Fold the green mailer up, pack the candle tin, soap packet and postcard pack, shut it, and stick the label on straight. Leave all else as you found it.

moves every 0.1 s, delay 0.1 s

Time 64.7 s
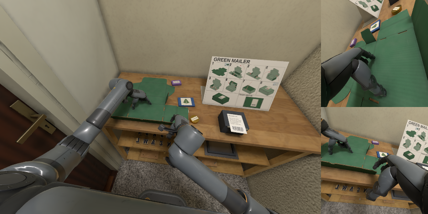C550 R514629323466593515538499592045t517505621i527589623m506544575r487540567e583620237 L469649381500600501411500453069t517511622i529394624m506456575r487459567e423605288 E508550

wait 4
R499502504
Lt498495501
R499502504
hold
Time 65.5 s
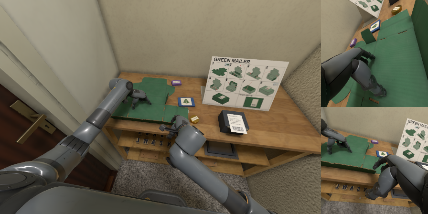C550 R515629323465593515539500592047t517503622i527589624m506544575r487540567e583620236 L469649381500600501411500453069t517511622i529395624m506456575r487459567e423605288 E508550

hold
hold
hold
hold
hold
hold
hold
hold
hold
Li501495498
hold
hold
Li500496498
hold
Lt497495501
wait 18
Li501495497
Lt498495500
hold
R498502505500500499500t500501499i500499499
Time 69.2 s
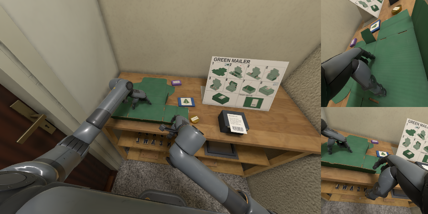C550 R515629323465593515539500592047t517503622i527589624m506544575r487540567e583620236 L469649381500600501412500453068t517510622i529394624m506456575r487459567e423605288 E508550

R494501507501499498500 Lt498495501
R489500511502497495500t500503497i500498498 Li500496498
R483498515503496492500t500506500i499494500m500500499r500500499e492499525
R478498518504495490500t500500499i500498497m500500499r500500501e489498531 L499519499
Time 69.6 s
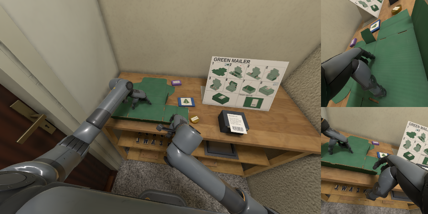C550 R512629324469594516537496593044t517505621i527588622m506544575r487540567e581620239 L469649381500600501412500453069t517511621i529394624m506456575r487459567e423605288 E508550

R475498519504495489500t500503495i500497495m500500501r500500501e485497532
R474498520505494488500t501507499i500494500m500500499r500500499
R474498520505494488500t500500498i500500498m500500501r500500499
R474498520505494488500t500501494i500498493
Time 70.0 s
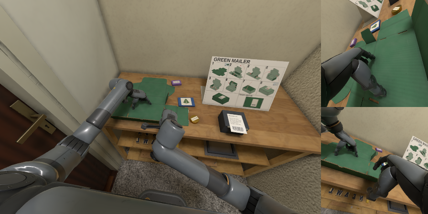C550 R503628331483596521528484595036t517510618i527582619m506544575r487540567e575618253 L469649381500600501412500453069t517511621i529395624m506456575r487459567e423605288 E508550

R474498520505494488500t500499494i500500493m500500501
R476502519504495489500t500502493i500498493
R480507516503496491500t500504494i500497495
R486510512503496494500t500502500i500498500m500500499
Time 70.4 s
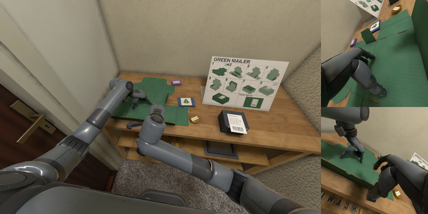C550 R493627338498596528516473595034t517512612i527580612m506544575r487540566e567615265 L469649381500600501412500453069t517511622i529395624m506456575r487459567e423605288 E508550

R493512508t500508499i499492498m500500497r500500499
R497512506500499499500t500502499i500498499m500500499r500500501
R499512506t500506497i500495497m500500499r500500499e502499502
R500515509t500498498i501504500m500500502r500500501e503499502
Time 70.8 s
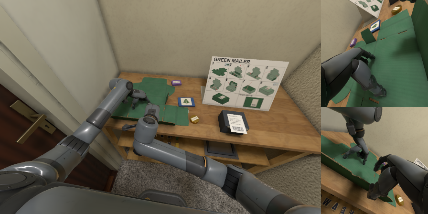C550 R489631341503595531511469595024t517518609i526573609m506544573r487540566e564614267 L469649381500600501412500453069t517511622i529395624m506456575r487459567e423605288 E508550

R501520512e502500500
R501520516m500500501e501499501
R502515520i500501500e500497505
R503508525
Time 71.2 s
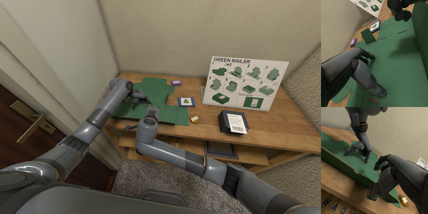C550 R490637345504595531511469595027t517516607i527577609m506544575r487540567e565614268 L469649381500600501412500453069t517511622i529395624m506456575r487459567e423605288 E508550

R503502529
R503502532
R503506532
R503510528
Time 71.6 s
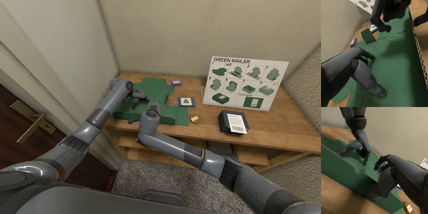C550 R491639355503595530511469595029t517515608i527577609m506544575r487540567e563611272 L469649382500600501412500453069t517511622i529395624m506456575r487459567e423605288 E508550

R502514523
R501517518
R501518513
R501518510
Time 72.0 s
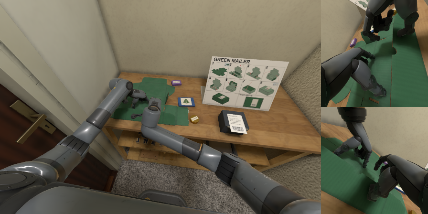C550 R491643364503595531511469595029t516515608i527577609m506544575r487540567e561609275 L469649382499600501412500453069t517511622i529394624m506456575r487459567e423605288 E508550

R502519510
R502519510t502499501 Li500497498
Lt500495501
Rt503499501 Lt501495501
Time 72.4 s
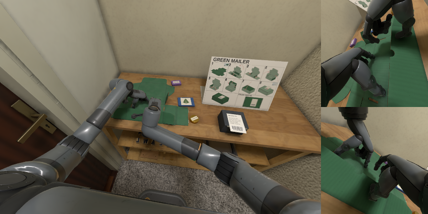C550 R491644366502595530510470595027t515517607i527577609m506544575r487540567e560609276 L469649382499600502412500453069t515510622i529394623m506456575r487459567e423606289 E508550

Rt503498501 Li500497498
Rt504498502 Li500497498
Lt502495501i500498498
hold
Rt505497502
Lt502495502
R502517508
Lt503495502
Li500498498
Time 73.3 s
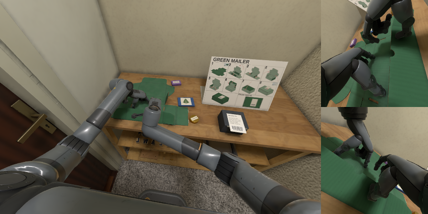C550 R491644366502595530510470595028t517516607i527577609m506544575r487540567e560609276 L469649382499600502411500454069t516511622i529394624m506456575r487459567e423606289 E508550

Rt505497502 Lt503496500
hold
R501517508 Lt503496501i500497498
Re501499502 Lt503495502
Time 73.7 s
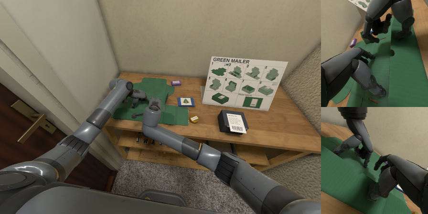C550 R491644366502595530510470595028t517516607i527577609m506544575r487540567e560609276 L469649382499600502411500454069t516511621i529394623m506456575r487459567e423606289 E508550

hold
hold
Rt505497502 Lt504495501
Lt504496501
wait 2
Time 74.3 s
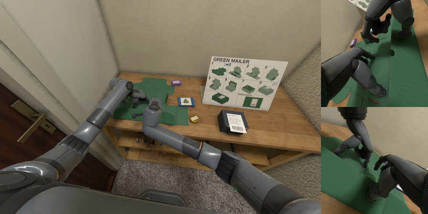C550 R491644366502595530510470595029t517515608i527577609m506544575r487540567e561609277 L469649382499600502411500454068t517510622i529394623m506456575r487459567e423605289 E508550

hold
hold
Rt505498503 Lt504496501
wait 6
Lt505497501
hold
Li500498499
hold
hold
hold
hold
R500520508t505499503
R501521508
R501521508
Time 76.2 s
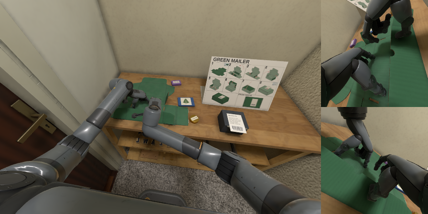C550 R491644366502595530510470595029t517515608i527577609m506544575r487540567e561609277 L469649382499600502411500454068t517510622i529394623m506456575r487459567e423605290 E508550

R501520508
R500514505
R500505500
R501492490501500499500
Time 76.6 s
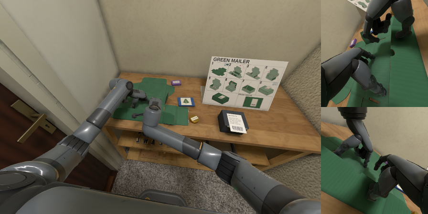C550 R492644365502595530510470595028t519516608i527577609m506544575r487540567e561609277 L469649382499600502411500454068t518510622i529394623m506456575r487459567e423605289 E508550

R503480478501499500500t502497503i500501500
R510476471500498502500 L499519498
R516479468499499503500t498496503i500503503e526506482
R521486470497501506500t497497501 Lt502496500
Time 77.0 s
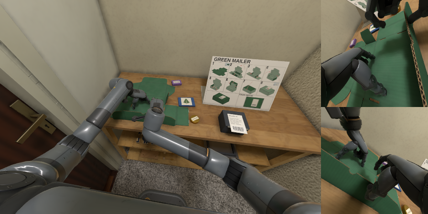C550 R495635354500595530509470595032t522513611i527578609m506544575r487540567e567611271 L470649381500600501411500455068t519510622i529394624m506456575r487459567e423605288 E508550

R523493472495504510500t496498502i500504505
R523497473493506512500t497499502i500503504
R523499474492508513500t498499503i500503504 Lt501496501
R523500474493508513500t499497504i500503505
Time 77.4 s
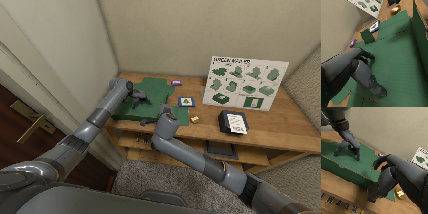C550 R504631340487596523519479596037t517510614i527583615m506544575r487540567e577615260 L470649381500600501411500455069t518511621i529394624m506456575r487459567e423605288 E508550

R523501475493508512500i500502503
R522501476493508512500t500497504i500503505e515504468 Li500497498
R520501479493507511500i500502503e514502470 L498519498t501494501
R515501485495505508500t500498504i500503504
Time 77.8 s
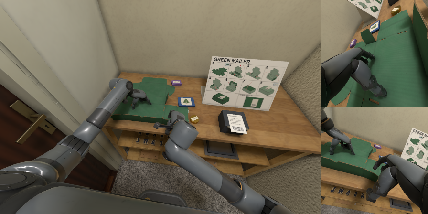C550 R513630328471594516533494594043t517506619i527587621m506544575r487540567e583618245 L470649381500600501411501455070t518512621i529395624m506456575r487459567e423605288 E508550

R509501491497503505500
R504501497498502503500 Li500497498
Rt500499501 Lt500495501
hold
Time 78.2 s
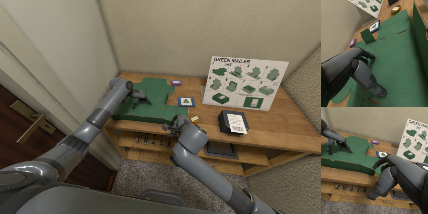C550 R516629323464592514537500593046t517505622i527589624m506544575r487540567e586618237 L469649381500600501411500454069t518511621i529394623m506456575r487459567e423605288 E508550

hold
hold
hold
hold
hold
hold
hold
hold
Lt500495501
hold
hold
hold
hold
hold
hold
Lt499495501
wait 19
Li500498498
hold
hold
hold
hold
hold
hold
hold
hold
Li500497498
Li500497498
Li500497498
Li500497498
Li500497498
Li500497498
Li500497498
Li500497498
hold
hold
hold
hold
hold
hold
R500510503
R500519504499500499500
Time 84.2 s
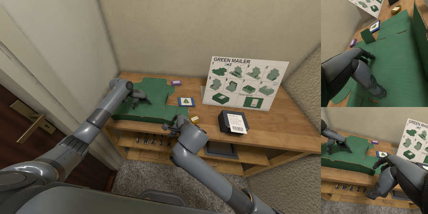C550 R516629323465592514537500593046t516504623i527589624m506544575r487540567e586618237 L470649381500600501411500454069t517511621i529394624m506456575r487459567e423605288 E508550

R500530505
R500537508
R501535514e502499500
R501527521499499500500 Lt500495501
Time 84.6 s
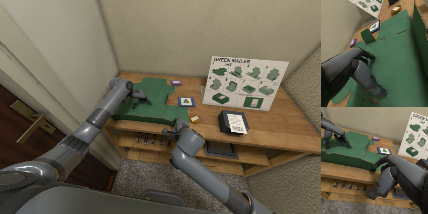C550 R516641324465593514537500593046t516504623i527589624m506544575r487540567e586618234 L470649381500600501411500454069t517511621i529394624m506456575r487459567e423605288 E508550

R500515529
R498505533500499499500t500501498i500498498
R494499531500498497500t501503500i500496500
R491497526500496494500t501509500i500492500m500500498r500500498
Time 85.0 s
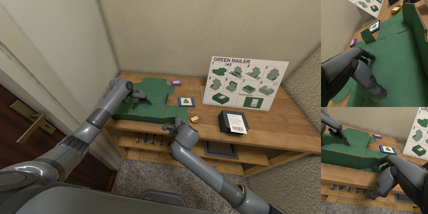C550 R516648334466593513536500593045t517504622i527587623m506544575r487540567e585618241 L469649381500600501411500454069t517511621i529394624m506456575r487459567e423605288 E508550

R489496519501494492500t501518499i499485498m500500497r500500497
R488496514501492490500t501518498i499484497m500500497r500500497
R488496510501492489500t501522496i498480495m500500497r500500497
R488497508501492489500t501516496i499486496m500500497r500500497
